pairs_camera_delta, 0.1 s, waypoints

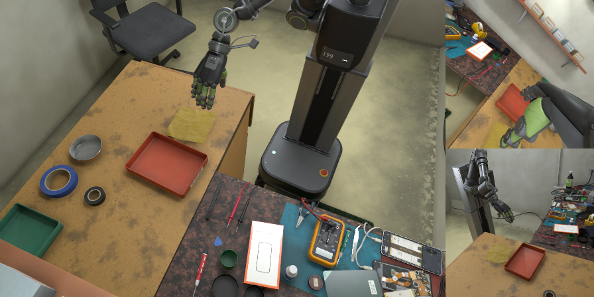R -25 -165 954, 0 56 83, -46 74 -49, 83, tips 16 -2 113, 25 100 110, 7 102 114, -11 102 110, -29 98 91. Camera 924, 0 -56 -83

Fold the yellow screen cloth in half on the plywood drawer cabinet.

grip=-3 index index_x=-3 index_y=+0 index_z=+0 middle middle_x=-1 middle_y=-17 middle_z=-1 ring ring_x=-1 ring_y=-8 ring_z=+2 little little_x=+0 little_y=-2 little_z=+1
